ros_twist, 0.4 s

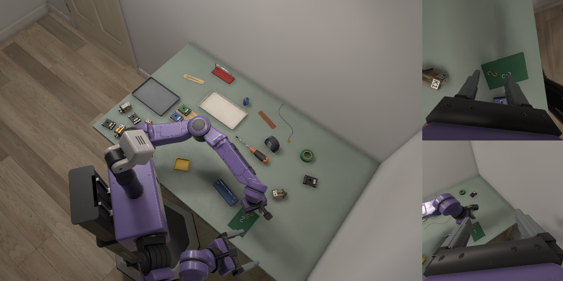R 377 -310 356, 82 11 -56, 17 -98 5, 94. L 490 -140 68, 3 -16 -99, -99 -12 -1, 56. Base. Camera 219 -447 1415, 12 45 -89, 97 -25 1

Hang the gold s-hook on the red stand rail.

right_twist: {linear: {x: 0.000, y: 0.000, z: 0.000}, angular: {x: 0.00, y: 0.00, z: 0.00}}
right_gripper: {position: 0.094}
left_twist: {linear: {x: 0.003, y: -0.002, z: -0.011}, angular: {x: 0.00, y: 0.03, z: -0.03}}
left_gripper: {position: 0.056}
cmd_vel: {linear: {x: 0.000, y: 0.000}, angular: {z: 0.000}}
